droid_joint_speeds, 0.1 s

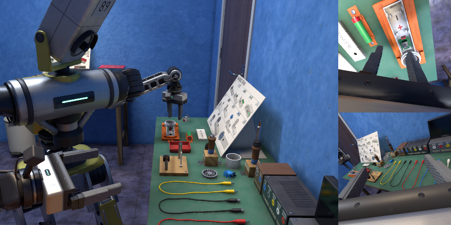R joints 21 36 -11 121 -71 62 -33, 386 -70 259, 12 99 -7, 97 -13 -19, 110. L joints -63 13 97 112 -114 107 -136, -89 572 93, -2 9 -100, -96 -26 0, 46. Torso joints 377. Base. Camera 855 -312 570, -70 63 -33, 66 75 2

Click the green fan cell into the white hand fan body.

[0.00, 0.00, 0.00, 0.00, 0.00, 0.00, 0.00, 0.00, 0.15, 0.23, -0.14, -0.09, -0.05, 0.10, 0.77, 0.59, 0.000, 0.000, 0.000, 0.00]
